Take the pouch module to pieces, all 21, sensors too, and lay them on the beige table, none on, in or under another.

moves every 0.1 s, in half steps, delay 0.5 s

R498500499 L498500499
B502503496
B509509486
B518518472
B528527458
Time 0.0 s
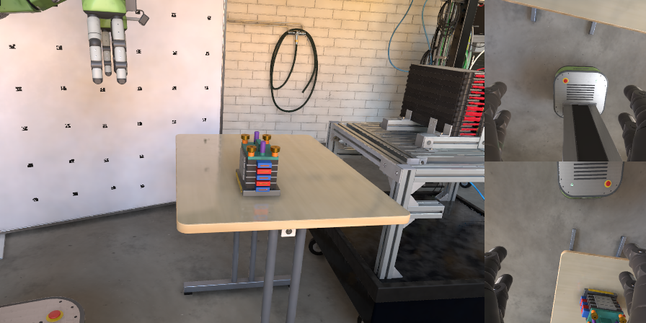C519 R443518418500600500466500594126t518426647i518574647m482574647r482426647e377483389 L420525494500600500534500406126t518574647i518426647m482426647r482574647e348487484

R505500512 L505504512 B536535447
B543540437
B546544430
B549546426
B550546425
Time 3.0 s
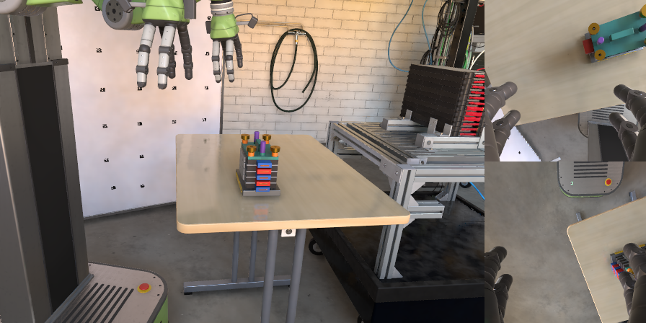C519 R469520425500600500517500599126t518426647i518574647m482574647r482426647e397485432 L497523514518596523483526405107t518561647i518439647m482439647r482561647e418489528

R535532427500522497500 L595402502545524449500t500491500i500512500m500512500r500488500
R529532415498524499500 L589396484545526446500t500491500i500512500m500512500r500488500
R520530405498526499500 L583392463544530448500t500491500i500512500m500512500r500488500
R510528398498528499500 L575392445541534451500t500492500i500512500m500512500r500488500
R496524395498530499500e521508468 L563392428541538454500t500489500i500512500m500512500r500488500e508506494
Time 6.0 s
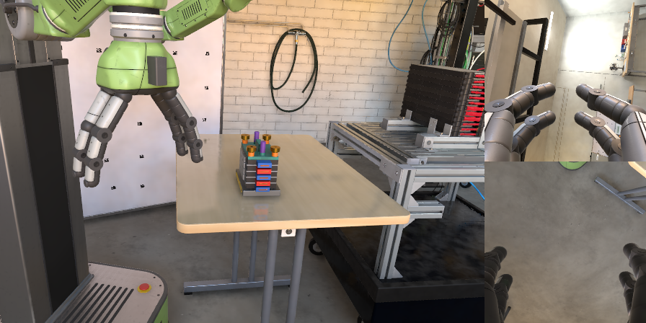C519 R472540363500600500574500567126t518426647i518574647m482574647r482426647e417495415 L552451456587461470539592493022t518519646i518481646m482481646r482519647e436498516

L453610419555544512500e508494496
L452638436561540520500e508494496
Re500500500 L452656460566534527500e508490496
L456664490572528532500
L461658519574520536500e512486495
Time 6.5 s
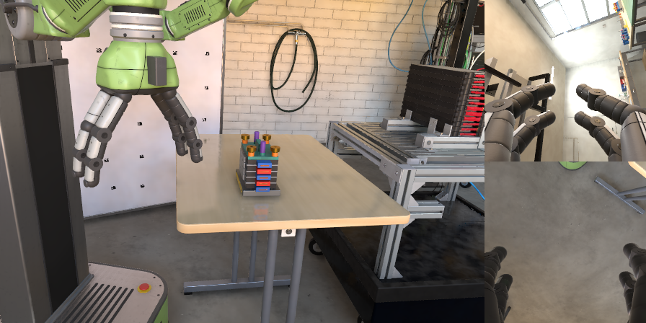C519 R471540363500600500574500567126t518426647i518574647m482574647r482426647e417494415 L542460432568471433544590506022t518519646i518481646m482481646r482519647e437497516

L465648549576510537500
L471634572574500536500
L477616593572492532500
L483596608571486528500
L488576618569480524500e511486491
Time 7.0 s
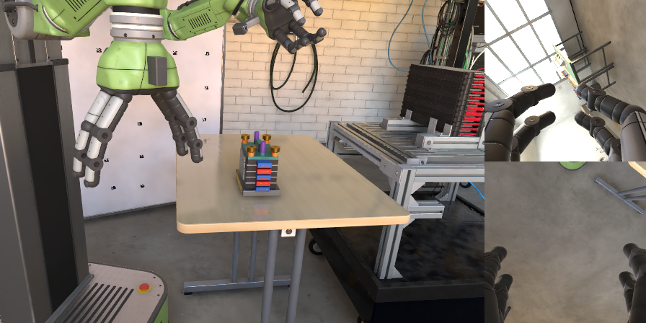C519 R472540362500600500574500567126t518426647i518574647m482574647r482426647e417494415 L530499420545528415532584544022t518519646i518481646m482481646r482519647e438495515

L492552616563478519500
L493534609557478513500
L493518599549480510500
L493510583542482506500
L496502564530486504500
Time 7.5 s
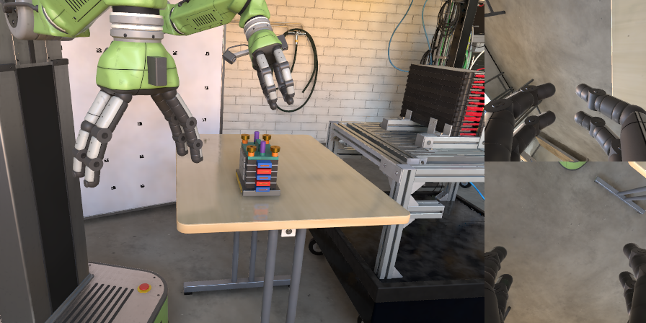C519 R472540362500600500574500567126t518426647i518574647m482574647r482426647e417494415 L524531442532582452508548587022t518519646i518481646m482481646r482520647e440491514

L496498546522490502500
L498496527513494500500
hold
hold
hold
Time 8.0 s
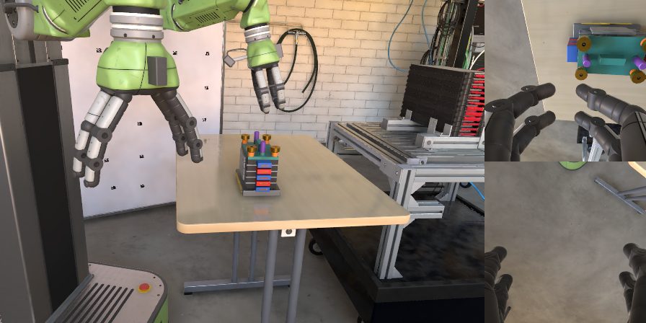C519 R472540363500600500574500567126t518426647i518574647m482574647r482426647e417495415 L522539468527596496488507599022t518519646i518481646m482481646r482520647e441488513

hold
hold
L497498503
hold
L497498503
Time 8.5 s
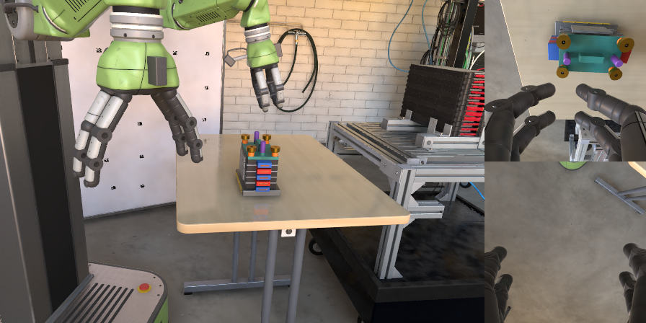C519 R472540362500600500574500567126t518426647i518574647m482574647r482426647e417495415 L522539473526596504485500599022t518519646i518481646m482481646r482520647e441487513

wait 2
R499500502 L499500502
R497510503e500508500 L499512502e501518498
R497528503e500524500 L499530502e501534498
R497544503e500540500 L497544503e500544500
R499550502e501546498 L499548502e500544500
R499546502e501546498 L499546502e500546500
R499532502e503540497 L499534502e501542498
R499514502 L497516503e501528498
Le500510500
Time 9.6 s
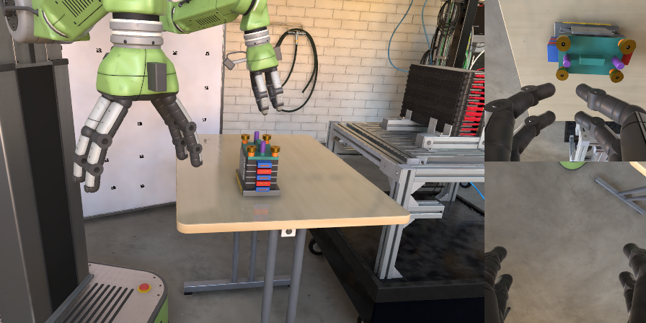C519 R471543363500600500574500568126t518426647i518574647m482574647r482426647e417497415 L522542473526596504485500599022t518519646i518481646m482481646r482520647e441490513

hold
hold
hold
L506528502500502500500
L512554505500504500500
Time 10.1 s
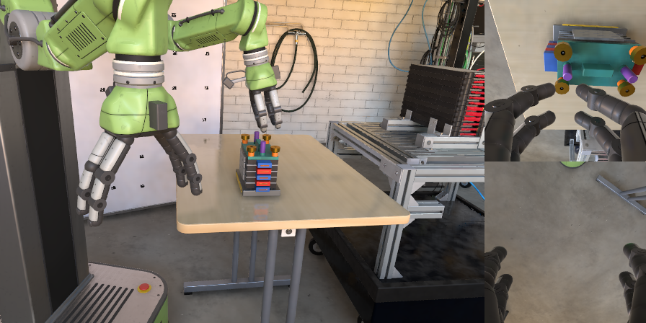C519 R472553363500600500574500567126t518426647i518574647m482574647r482426647e417507415 L522551473526596504485500599022t518519646i518481646m482481646r482520647e441500513

L509560505500504500500
L503542503
L499522502
hold
L497500500
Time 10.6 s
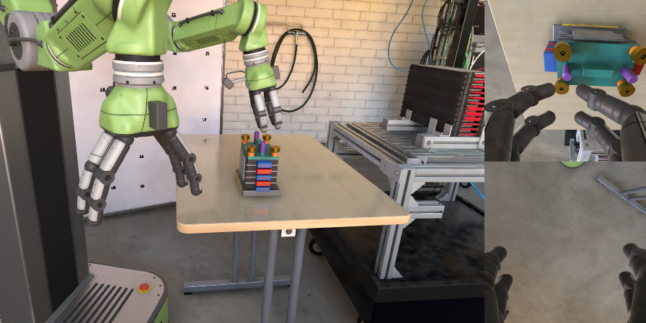C519 R471553363500600500574500567126t518426647i518574647m482574647r482426647e417507415 L522553473526596504485500599022t518519646i518481646m482481646r482520647e441501513

hold
Lt500498500i500502500m500502500r500497499
Lt500496500i500504500m500504500r500494499
Lt500496500r500495500
Lt500496500i500504500m500504500r500496500
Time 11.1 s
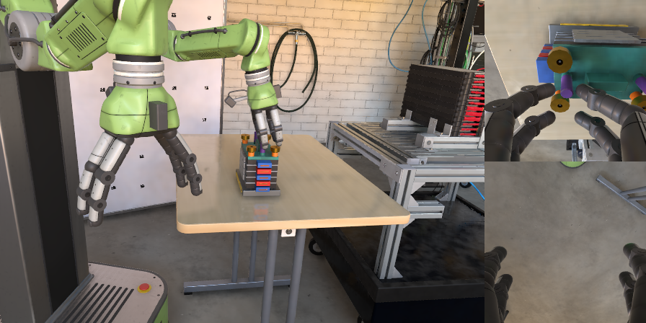C519 R472553363500600500574500567126t518426647i518574647m482574647r482426647e417507415 L523563474526596504487499599022t518519646i518481646m482481646r482520647e442504513

Lt500501500i500504500m500504500r500496500
Lt500501500i500504500m500504500r500496500
L499498502t500498500i500501500m500501500r500499500
Lt500492498i500508497m500507497r500492497
Lt500486495i500516493m500515493r500484493
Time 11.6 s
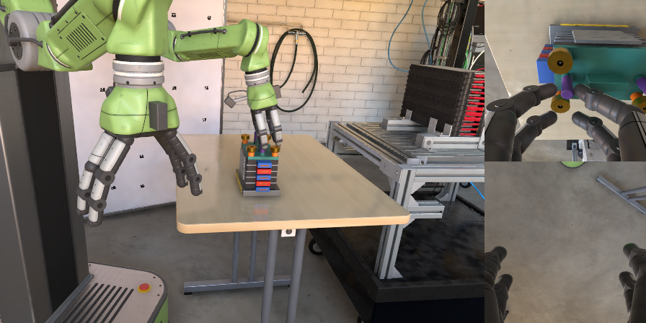C519 R472553363500600500574500567126t518426647i518574647m482574647r482426647e417507415 L523563474526596504487500599016t518516646i518484646m482484646r482515646e442504513

Lt500483493i500521490m500520490r500480490
Li500520490m500515492r500485492
Lt500483492i500521489m500516492r500485492
Lt500484493m500515493
Li500521490
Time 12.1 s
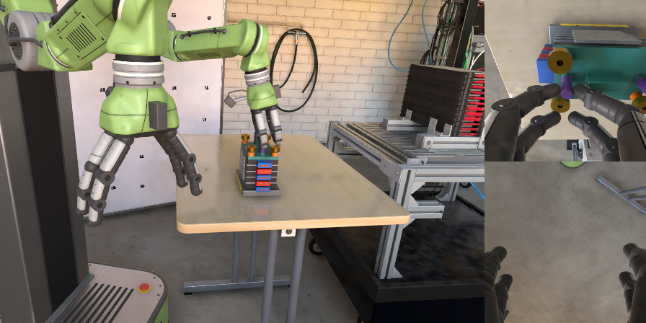C519 R472553363500600500574500567126t518426647i518574647m482574647r482426647e417507415 L523563474526596504487500599011t518515647i518488646m482488646r482511646e442504513

hold
L499496502
L499486502
L502472501
L509448502500502497500
L522438505501504496500
L552450510501508493500
L582482514501512490500
L601520517499514486500
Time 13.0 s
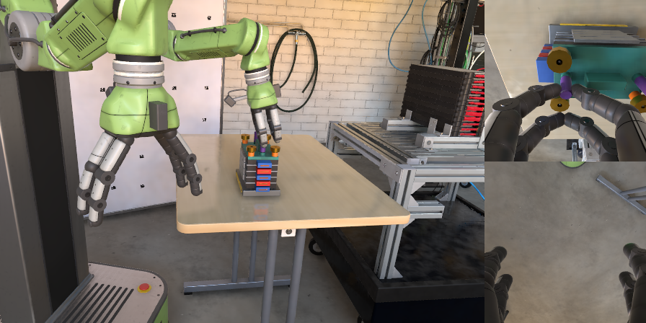C519 R472553363500600500574500567126t518426647i518574647m482574647r482426647e417507415 L524561474527596504487500599008t518513646i518488646m482494644r482505643e442504513

L604550516500516482500
L596570516501518480500
L592578515500520479500
L589580515497518479500
L588582516497518479500
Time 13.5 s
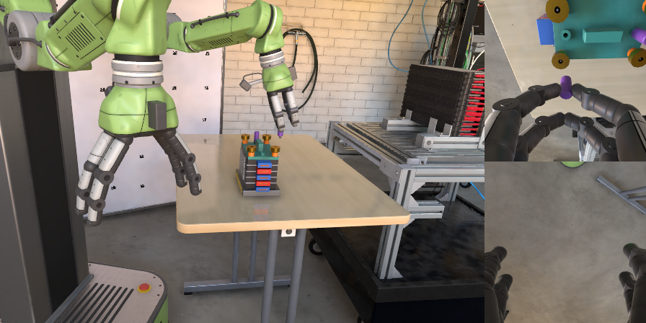C519 R471553363500600500574500567126t518426647i518574647m482574647r482426647e417507415 L536552475532595502494500600008t518513646i518488646m482494644r482505643e448500512

L581588516497516482500
L568588512497512485500
L539574509498508490500
L512552505498504493500
L491532505
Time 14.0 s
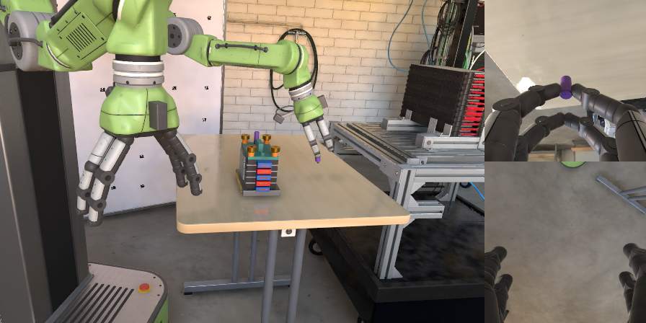C519 R471553363500600500574500567126t518426647i518574647m482574647r482426647e417507415 L562570479546589496509500600008t518513646i518488646m482494644r482505643e461503511

L481518505
L476516506
L476522506
L481524505
L486520504
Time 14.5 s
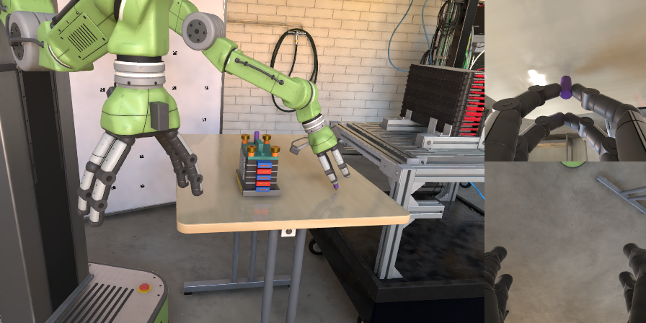C519 R472553363500600500574500567126t518426647i518574647m482574647r482426647e417507415 L574588481553585491517500599008t518513646i518488646m482494644r482505643e476499509

L492512504
hold
hold
hold
L499498502
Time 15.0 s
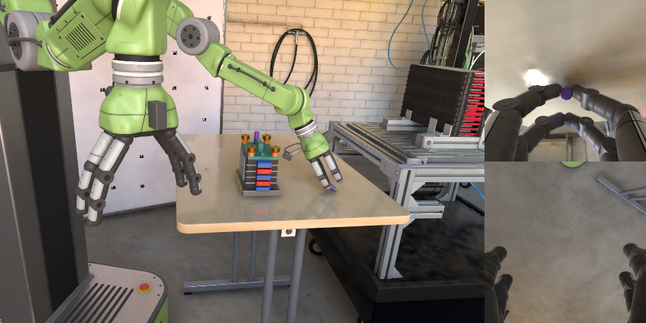C519 R471553363500600500574500567126t518426647i518574647m482574647r482426647e417507415 L570592481554584491517500599007t518512646i518489645m482494644r482505643e473503510

hold
hold
hold
L496504502t500487494i500518492m500513494r500487494
L495506503t500494498i500509497m500506498r500494498
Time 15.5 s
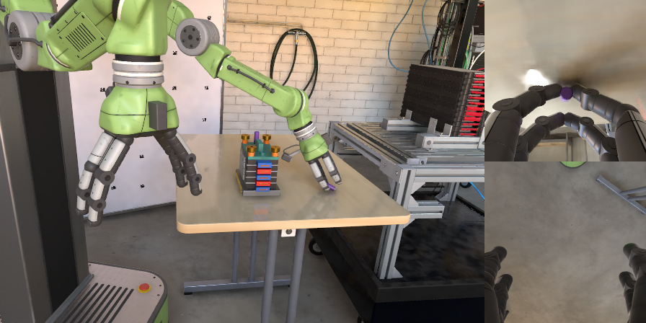C519 R471553363500600500574500567126t518426647i518574647m482574647r482426647e417507415 L570593481553584491517500599007t518512646i518489645m482494644r482505643e472503510

Lt500501500i500500501m500499500r500501500
Lt500501500i500499500
Lt500502500i500499500m500498500r500501500
L496502502t500502500i500498500m500498500r500502500
L496492502t500504500i500496500m500497500r500503500
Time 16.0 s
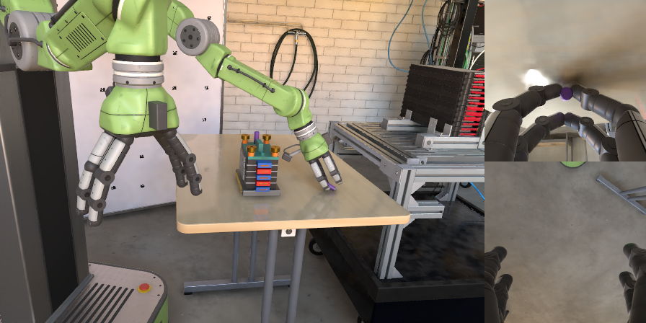C519 R471553363500600500574500567126t518426647i518574647m482574647r482426647e417507415 L570593481553584491517500599007t518512646i518489645m482494644r482505644e472503510

L495474503t500507500i500493500m500493501r500509501
L486436507502496504500t500505500m500492502r500510502
L470406511501492508500t500502500m500492502
L439394520501486514500r500505501
L409400531502482520500i500500501m500497501r500503501
